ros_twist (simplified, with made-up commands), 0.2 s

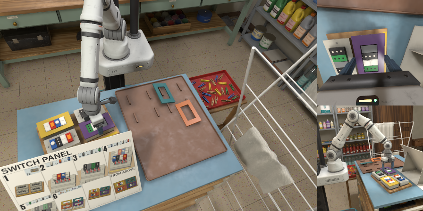R 526 -205 921, -1 0 -100, 98 19 -1, 85. Base. Camera 1052 -190 1779, -51 28 -81, 35 93 10

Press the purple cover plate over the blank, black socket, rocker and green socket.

twist: {linear: {x: 0.000, y: -0.002, z: -0.005}, angular: {x: -0.03, y: -0.07, z: 0.00}}
gripper: {position: 0.076}
cmd_vel: {linear: {x: 0.000, y: 0.000}, angular: {z: 0.00}}
